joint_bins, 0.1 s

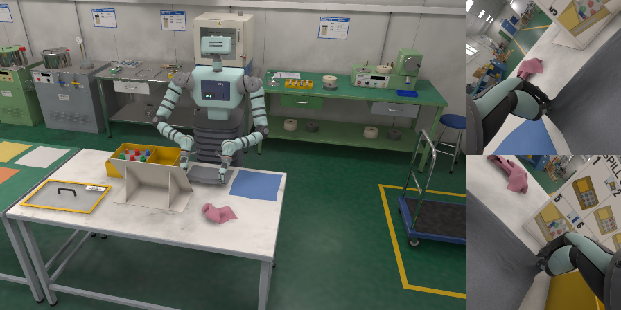R joints 32 29 -55 93 31 -83 93, 468 -115 53, 0 0 -100, 100 -8 0, 0, tips 10 39 102, 19 46 104, 3 48 104. L joints 23 19 -36 89 27 -77 62, 484 116 51, 0 0 -100, -100 8 0, 0, tips 13 -39 102, 18 -47 105, 3 -44 103. Torso joints 370. Base. Camera 2186 444 1232, -85 -13 -50, -16 99 1

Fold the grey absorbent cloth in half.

127 131 129 138 132 118 132 0 128 128 128 128 128 128 128 128 128 125 129 130 139 131 118 130 0 128 128 128 128 128 128 128 128 128 128 128 128 128
